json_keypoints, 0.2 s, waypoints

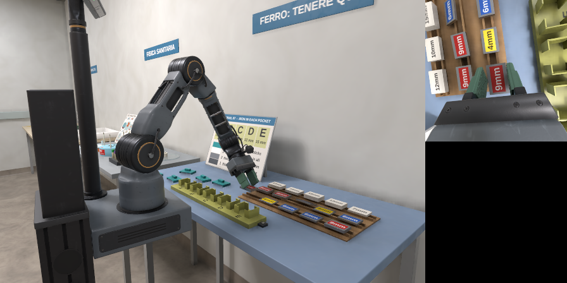R 466 -34 60, 7 -63 -77, -99 -11 0, 39. Base. Camera -182 -823 395, 52 84 -17, 85 -53 -2
{"arm": {"points": [456.8, 42.3, 152.8, 495.0, -30.5, 60.5, 436.0, -37.1, 60.4]}, "base": [0.0, 0.0, 0.000]}

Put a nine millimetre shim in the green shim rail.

{"arm": {"points": [423.3, 74.7, 171.7, 455.8, 1.2, 79.5, 408.1, -4.1, 79.4]}}
